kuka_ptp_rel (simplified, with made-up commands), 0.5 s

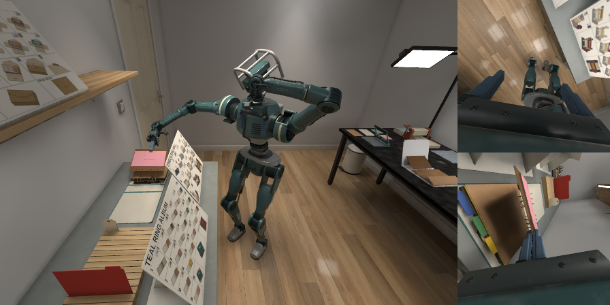R joints 48 82 -72 64 -8 58 -17, 492 -508 978, 66 65 -39, 26 29 92, 0. L joints 152 42 -111 112 139 -97 64, 313 163 1270, 0 0 -100, 0 -100 0, 110. Torso joints 442. Base. Camera 1056 661 1649, -66 -57 -50, -66 75 2

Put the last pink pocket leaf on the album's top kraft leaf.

R: PTP_REL {A1 -0.79, A2 -0.32, A3 -0.19, A4 0.24, A5 1.44, A6 -0.70, A7 -0.11}
R: GRIP(0.3)
L: PTP_REL {A1 -0.03, A2 -0.06, A3 -0.01, A4 -0.06, A5 0.00, A6 0.01, A7 -0.01}
